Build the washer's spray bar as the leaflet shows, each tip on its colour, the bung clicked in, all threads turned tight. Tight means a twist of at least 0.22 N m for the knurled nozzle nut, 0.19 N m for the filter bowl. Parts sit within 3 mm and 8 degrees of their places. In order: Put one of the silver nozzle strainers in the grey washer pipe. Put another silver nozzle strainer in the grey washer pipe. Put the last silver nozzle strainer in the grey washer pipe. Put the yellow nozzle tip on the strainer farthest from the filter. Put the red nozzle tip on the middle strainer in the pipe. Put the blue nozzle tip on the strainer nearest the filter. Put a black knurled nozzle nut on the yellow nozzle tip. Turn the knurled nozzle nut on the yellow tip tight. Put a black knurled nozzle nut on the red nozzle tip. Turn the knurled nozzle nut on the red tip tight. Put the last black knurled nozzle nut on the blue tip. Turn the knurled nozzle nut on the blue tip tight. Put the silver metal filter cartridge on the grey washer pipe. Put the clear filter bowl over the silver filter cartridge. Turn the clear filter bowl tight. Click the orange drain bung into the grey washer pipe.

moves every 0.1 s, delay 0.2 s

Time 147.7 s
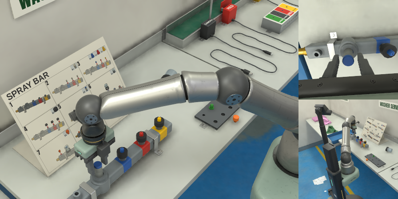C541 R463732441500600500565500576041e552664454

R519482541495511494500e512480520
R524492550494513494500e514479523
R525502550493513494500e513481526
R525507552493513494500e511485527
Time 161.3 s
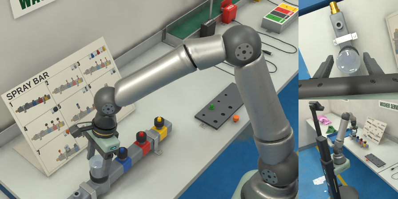C541 R462730440480597485441500581068e554637459

R501499501507456497500
R500500501502452499500
R500500501501450500500
R500500500500449500500
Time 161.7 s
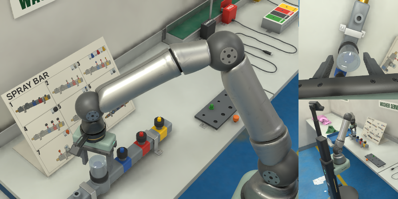C541 R463729440500600500403500523068e546641461

R500500500500450500500e498509518
R500501500500450500500
R500500500500450500500
R500500500500450500500
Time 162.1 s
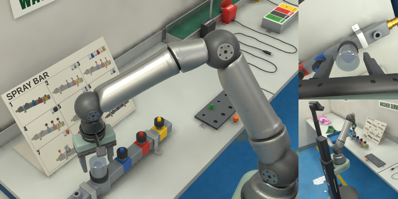C541 R463729441500600501414501448068e545645468

R500500500500450500500
R500500499499453500500
R500500500500464500500
R500500501500476500500
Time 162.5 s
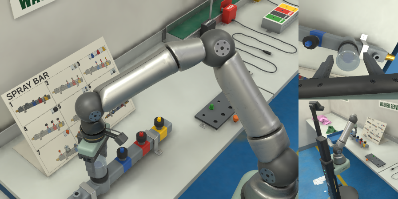C541 R463729441500600501466501406068e544649475

R500500500500489500500
hold
R500500499500500500500
hold
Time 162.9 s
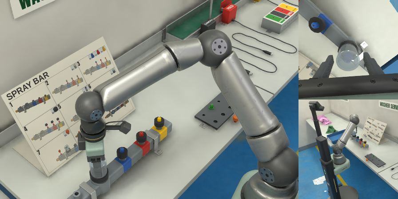C541 R463729441500600500514500401068e543652479

R500500500500500500474
hold
hold
hold
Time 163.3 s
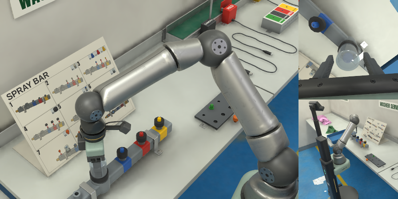C541 R463729441500600500515501401062e543652479

R500500499500507500500
R500500499500528500500
R501500499500546500500e503490487
R501500499500553500500
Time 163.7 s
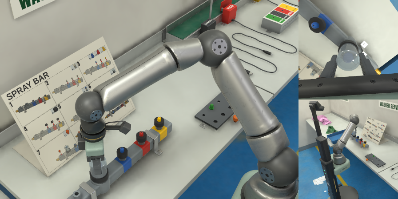C541 R463729441500600501510501401049e543651478

R500500499500554500500
R500500499500554500500
R500500499500554500500
R500500499500555500500
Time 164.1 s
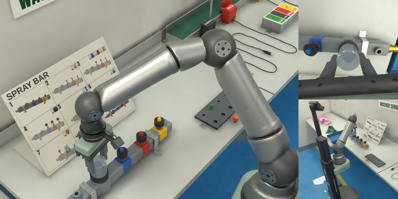C541 R463729441500600501439501421049e544647471

R500500498500555500500
R500500498500554500500
R500500498500554500500
R500500498500554500500
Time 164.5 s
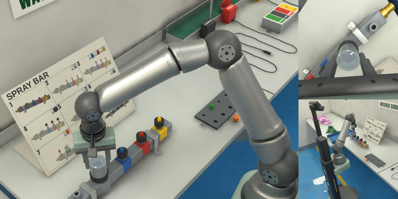C541 R463729441501600500400501492049e546642463

R499500498500554500500
R499500498500554500500
R499500499500554500500e501497490
R499500499500554500500
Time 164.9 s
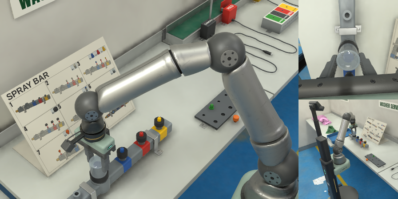C541 R463729441501600500427501569049e546640456

R499500499500554500500
R499500499500555500500
R499500499500555500500
R499500499500554500500
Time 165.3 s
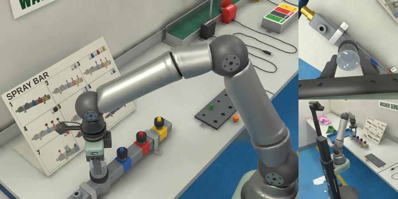C541 R463729441500600499502501600049e547638451

R499500499500554500500
R499500500500554500500
R499500500500554500500
R499500500500554500500
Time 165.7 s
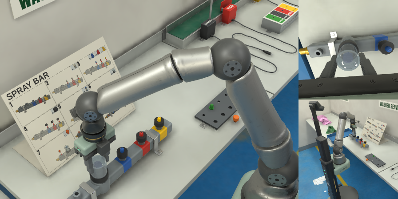C541 R463729441500600499568501573049e547637446

R499500500500554500500
R500500500500554500500
R500500500500554500500e499500494
R500500500500554500500
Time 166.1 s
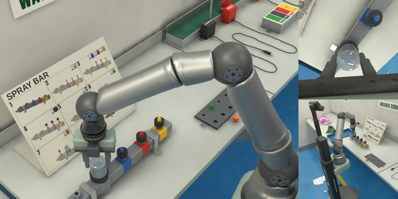C541 R463729441499600500599501488049e547637441

R500500500500554500500
R500500500500554500500
R500500500500549500500
R500500499500535500500
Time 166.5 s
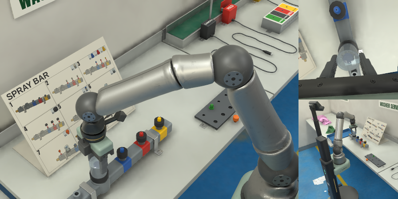C541 R463729441499600500558501418049e547637438

R501501499500522499500e498501487
R501501499500517499500e497503472
R501501499500516499500e496505462
R501501499500516499500e494508458
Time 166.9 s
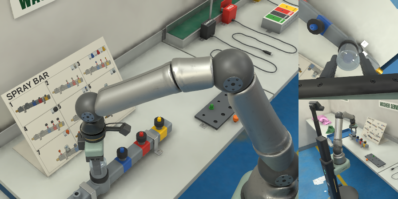C541 R463729441500600501505501400049e546637433

R501501499500516499500e493512458
R500500499500511500500e495511469
hold
hold
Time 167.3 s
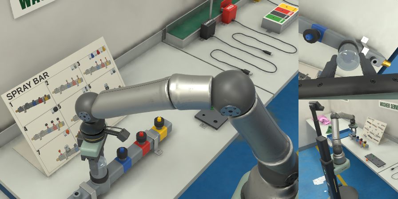C541 R463729441500600501480501402049e544640416

R500500499500500500515
hold
hold
hold
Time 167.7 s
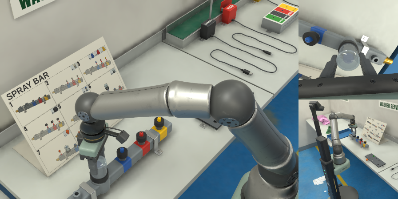C541 R463729441500600501476501403049e544642413

hold
R500500500500485500500
R500500500500463500500
R501500501500450500500
